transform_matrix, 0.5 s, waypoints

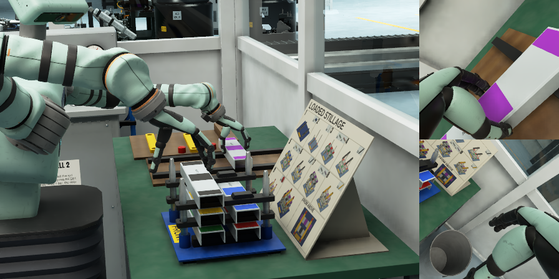R 335 -445 280, -1 0 -100, 100 0 -1, 81, tips 13 -10 103, 18 89 104, 3 90 105. L 604 414 55, 0 0 -100, -100 0 0, 51, tips 13 -8 105, 18 -71 105, 3 -72 105. Base. Camera 197 -1641 648, 15 95 -26, 99 -17 -3
right matrix: 0.000 1.000 -0.008 0.335 1.000 0.000 0.001 -0.445 0.001 -0.008 -1.000 0.280; gripper: 0.081; thumb: 0.013 -0.010 0.103; index: 0.018 0.089 0.104; middle: 0.003 0.090 0.105
left matrix: -0.004 -1.000 0.001 0.604 -1.000 0.004 -0.002 0.414 0.002 -0.001 -1.000 0.055; gripper: 0.051; thumb: 0.013 -0.008 0.105; index: 0.018 -0.071 0.105; middle: 0.003 -0.072 0.105
base: 0.000 0.000 0.000

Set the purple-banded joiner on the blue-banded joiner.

right matrix: -0.001 1.000 -0.001 0.334 1.000 0.001 0.001 -0.445 0.001 -0.001 -1.000 0.280
left matrix: -0.005 -1.000 0.005 0.585 -1.000 0.005 0.005 0.363 -0.005 -0.005 -1.000 0.113; gripper: 0.036; thumb: 0.014 -0.026 0.102; index: 0.018 -0.059 0.104; middle: 0.003 -0.064 0.104
